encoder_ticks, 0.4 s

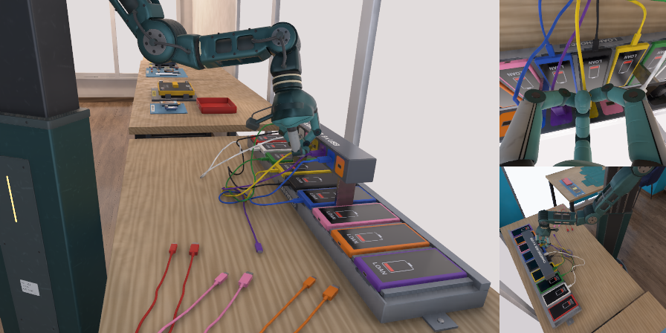R joints 86 30 70 -20 -88 -77, 128 -531 141, 35 -31 -89, 93 -1 37, 16, tips 0 -9 135, 17 10 140, 18 -10 119. Torso joints 823. Base. Camera -692 -624 412, 90 25 -36, 28 -96 4
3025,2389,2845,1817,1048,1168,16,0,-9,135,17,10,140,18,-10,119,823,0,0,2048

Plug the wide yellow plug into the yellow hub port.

3021,2396,2839,1816,1052,1173,1,0,7,122,-14,-8,110,17,-10,122,823,0,0,2048
